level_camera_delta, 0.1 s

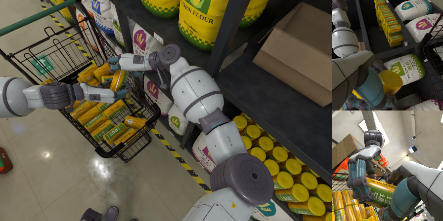R -179 598 496, -50 81 32, -86 -51 -6, 65, tips 22 15 153, 30 100 155, 6 100 155. L -203 641 459, 37 40 84, -91 -2 41, 50, tips 22 -22 153, 30 -91 155, 6 -93 154. Base. Camera 1675, 1 89 46, 100 -2 0

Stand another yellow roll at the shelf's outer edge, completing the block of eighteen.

R500500500500500500495t500504500i500501500m500495500 L500499500500500500485t501478496i499515497m500507498 B500500500
